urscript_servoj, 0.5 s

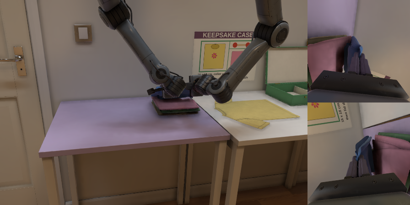R joints 24 36 -110 86 81 -33 -41, 413 -207 126, 95 -1 -30, -30 0 -95, 8. L joints 54 -14 -148 70 16 -93 38, 414 -78 126, 96 -1 -30, 30 0 96, 7. Torso joints 769. Base. Camera -693 200 455, 92 -19 -33, -20 -98 1
servoj([0.4267, 0.6219, -1.9265, 1.4979, 1.4055, -0.5699, -0.7210]) # right
rq_move(232) # right
servoj([0.9483, -0.2438, -2.5761, 1.2270, 0.2876, -1.6248, 0.6695]) # left
rq_move(237) # left
set_torso([0.769])
set_base([0.000, 0.000, 0.0000])

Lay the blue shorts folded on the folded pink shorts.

servoj([0.3683, 0.6381, -1.8546, 1.5244, 1.3872, -0.5277, -0.7633]) # right
rq_move(241) # right
servoj([0.9470, -0.2470, -2.5796, 1.2445, 0.2740, -1.6451, 0.6866]) # left
rq_move(242) # left
set_torso([0.768])
set_base([0.000, 0.000, -0.0002])
